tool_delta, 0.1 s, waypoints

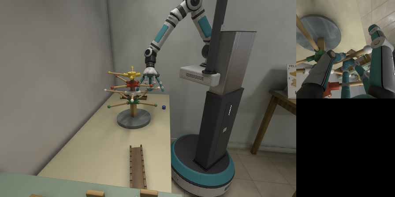R 13 340 917, -2 87 -49, -4 -49 -87, 6, tips 0 -11 145, 90 -29 145, 6 9 145, -6 9 145, -89 -29 145. Base. Camera 576, 0 41 91, 100 0 0

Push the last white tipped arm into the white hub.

R503500499500501500511t500528478i501500500m486475479r512476480l500500500 B500500500
